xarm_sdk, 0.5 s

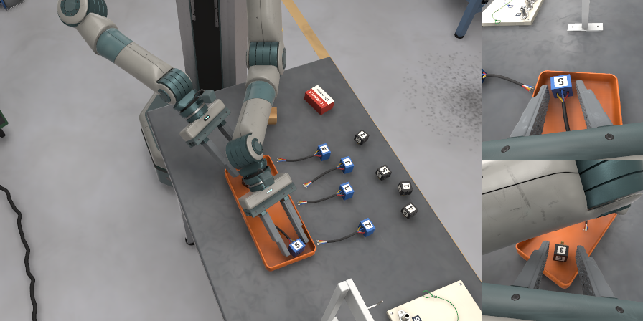R 560 408 68, 20 77 -61, 97 -25 0, 46. L 691 606 22, 40 68 -62, 86 -51 0, 46. Camera 1205 690 1181, -50 -22 -84, -40 92 0
right.set_servo_cartesian([559.9, 408.3, 67.8, 179.7, -52.5, 75.6])
right.set_gripper_position(304)
left.set_servo_cartesian([691.4, 605.8, 21.9, -179.8, -52.0, 59.1])
left.set_gripper_position(307)

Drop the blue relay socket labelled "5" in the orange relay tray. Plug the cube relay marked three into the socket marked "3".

right.set_servo_cartesian([558.2, 405.1, 77.8, 179.9, -52.5, 75.5])
left.set_servo_cartesian([674.6, 613.5, 76.6, -179.7, -51.9, 65.0])
